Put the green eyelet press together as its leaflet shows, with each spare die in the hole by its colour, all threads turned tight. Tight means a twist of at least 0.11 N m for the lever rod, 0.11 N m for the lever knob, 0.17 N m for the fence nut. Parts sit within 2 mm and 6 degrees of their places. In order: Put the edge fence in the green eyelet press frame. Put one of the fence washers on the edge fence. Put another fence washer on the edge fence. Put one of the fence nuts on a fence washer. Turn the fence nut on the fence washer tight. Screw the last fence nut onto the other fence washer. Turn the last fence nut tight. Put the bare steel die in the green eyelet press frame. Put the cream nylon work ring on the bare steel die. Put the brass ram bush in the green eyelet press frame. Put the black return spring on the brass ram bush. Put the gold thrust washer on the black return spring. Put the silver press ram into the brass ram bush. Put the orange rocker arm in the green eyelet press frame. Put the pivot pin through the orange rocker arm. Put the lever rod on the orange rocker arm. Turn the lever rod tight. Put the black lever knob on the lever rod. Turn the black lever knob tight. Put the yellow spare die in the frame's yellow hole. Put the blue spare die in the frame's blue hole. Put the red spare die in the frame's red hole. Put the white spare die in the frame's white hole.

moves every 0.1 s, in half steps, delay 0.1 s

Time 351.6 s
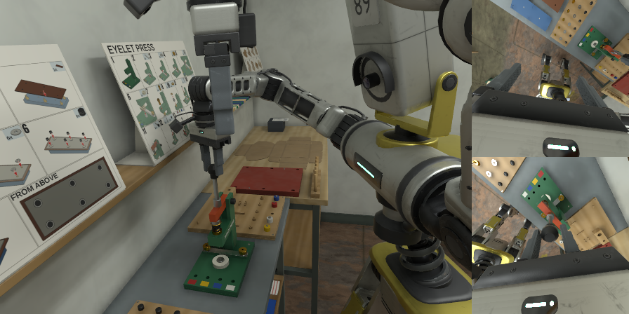C520 R478577433500600500423500564039e522531489 L494522346500600500495500600110e551494310

R500500500500384500500
R500500500500382500500e496512501
R500500500500382500500
R500500500500382500500
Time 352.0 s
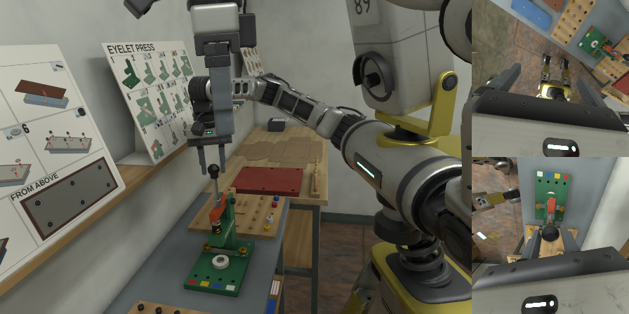C520 R478578433500600500401500483039e520534490 L494522346500600500495500600110e551494310

R500500500500384500500e496510501
R500500500500384500500
R500500500500382500500
R500502500500382500500e496512501
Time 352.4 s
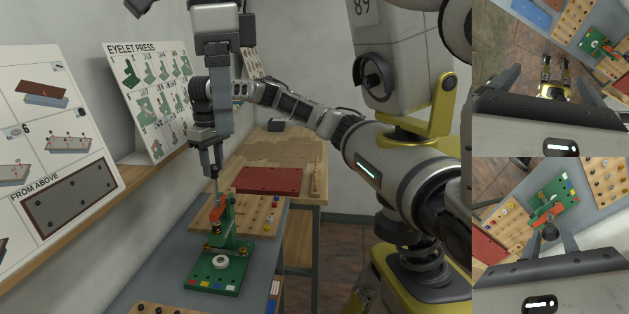C520 R478577432500600500449500414039e519537490 L494522346500600500495500600110e551494310

R500500500498384501500
R500498500498384501500
R500500500500390500500
R500502500500430500500e497506500
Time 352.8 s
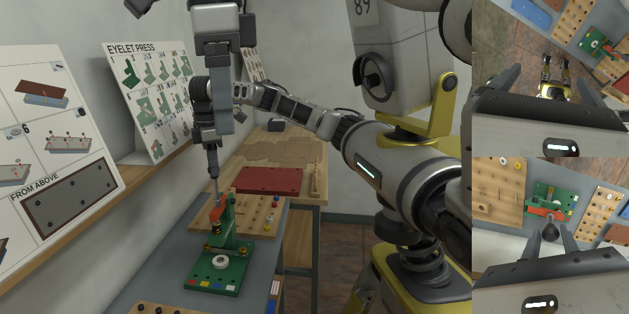C520 R478577432500600500521500402039e518540490 L494522346500600500495500600110e551494310

R500502500500474500500
hold
hold
R500500500500506500487
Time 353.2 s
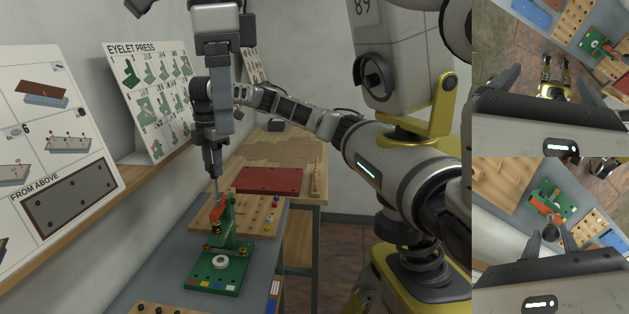C520 R478578433500600500560500420039e518541490 L494522346500600500495500600110e551494310

R500500500500518500500
R500500500500556500500
R500500500500596500500e504486499
R500500500500614500494
